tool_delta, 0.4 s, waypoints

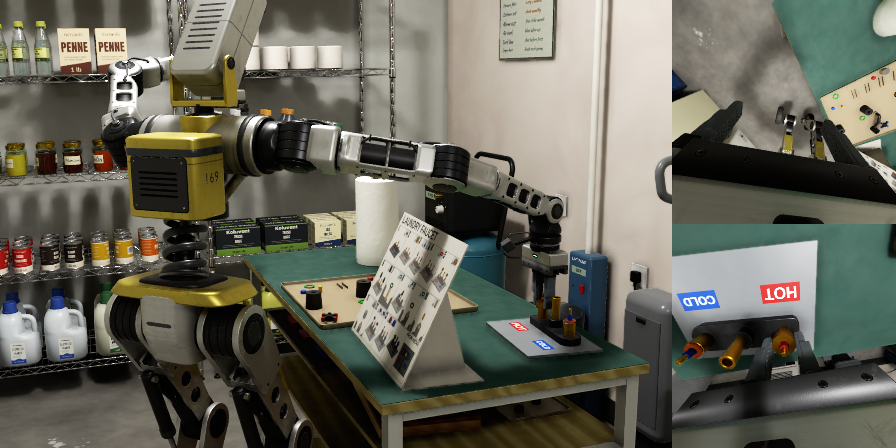R 452 517 1705, 0 100 0, -32 0 95, 30. L -312 172 2227, 0 100 0, 91 0 -41, 110. Base. Camera 581, 0 19 98, 100 2 0

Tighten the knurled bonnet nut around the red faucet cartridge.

R500500502500500559470 L500500500 B500500500
